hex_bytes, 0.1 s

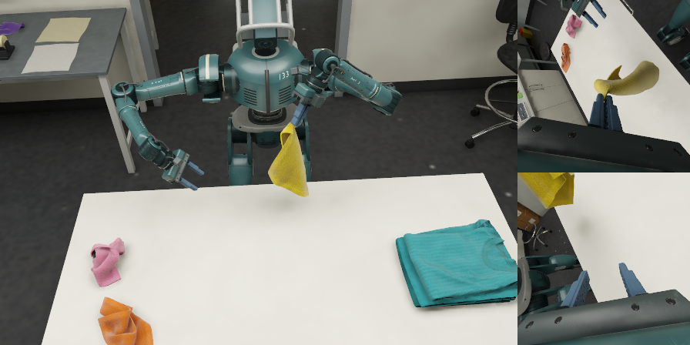R -272 1303 1257, 67 74 -1, -31 27 -91, 54. L 77 1036 1244, -46 83 -32, 64 55 53, 3. Base. Camera 2281, -3 71 70, 100 4 0

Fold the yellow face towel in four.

83A7ED8548278917A18298107F280E8087DB8AAFE4800800800
